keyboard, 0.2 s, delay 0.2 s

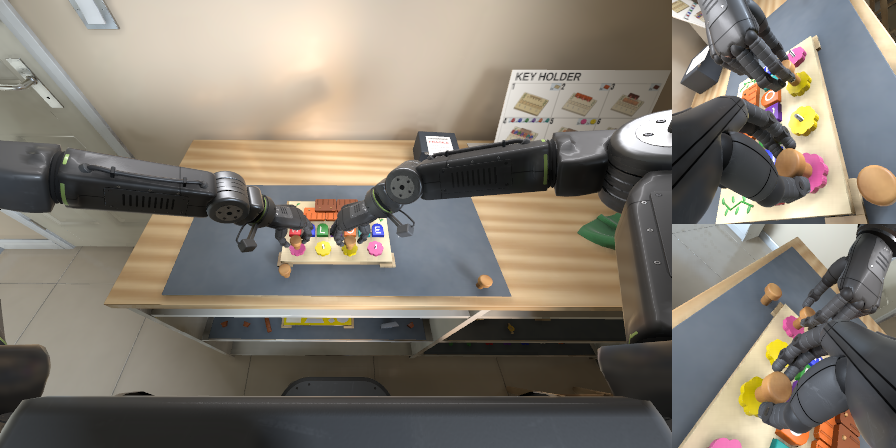R 34 502 317, 1 100 0, -100 1 -1, 29, tips 13 18 104, 21 60 105, 5 60 105, -9 34 51, -18 33 46. L -95 503 316, -2 100 0, -93 -2 -38, 27, tips 14 -19 105, 20 -58 105, 4 -58 105, -8 -36 47, -18 -35 43. Base. Head 0 54. Camera 571, 0 81 59, 100 0 0

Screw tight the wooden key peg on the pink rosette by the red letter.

R> q20 index -1 1 0 ring 0 0 1 L> r1 w1 q19 x1
